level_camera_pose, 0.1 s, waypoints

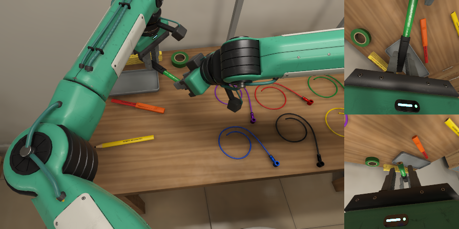R 18 486 380, -49 77 40, -64 -1 -77, 30. L -71 493 454, 0 100 0, -64 -1 -77, 18. Camera 617, -2 87 49, 100 2 0
R504622345451577540436499423030 L482623363500600500436499423018

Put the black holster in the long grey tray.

R507617343451577541436500423060 L482623364499600500436500423000
